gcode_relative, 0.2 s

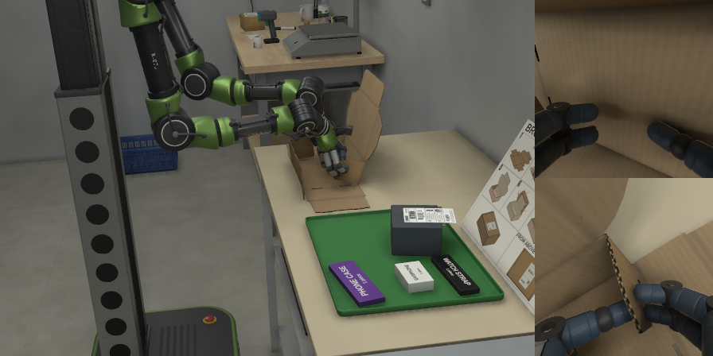R 585 -100 867, 45 -1 -89, -40 -90 -19, 0, tips 0 3 125, 12 17 129, -12 24 132. L 552 9 835, 15 -42 -90, 6 91 -41, 41, tips 0 29 128, 12 -30 131, -12 -29 131. Base. Camera 211 -1882 1589, 8 92 -38, 99 -11 -5

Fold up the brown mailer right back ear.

T1 G91 G1 X-0.7 Y4.1 Z-1.4 A2.2 B-0.8 C-3.7 S0.0
T2 G91 G1 X0.0 Y0.0 Z0.0 A0.0 B0.0 C0.0 S60.5
